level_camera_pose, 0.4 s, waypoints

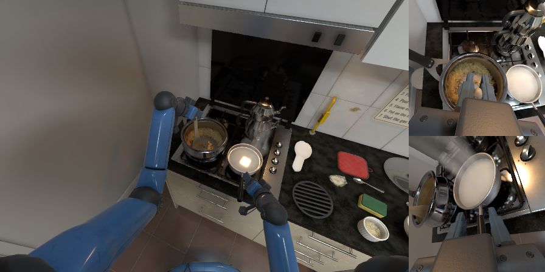R 198 710 356, -8 57 82, 76 56 -32, 42. L -28 545 591, 45 71 54, 77 0 -64, 14. Base. Head 0 50. Camera 911, 0 77 64, 100 0 0
R549678339492557582576556468042 L493636398545571554577500436014 B500500500 E500500

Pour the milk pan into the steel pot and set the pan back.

R550677339 L509636391545572553577500436000 E501500
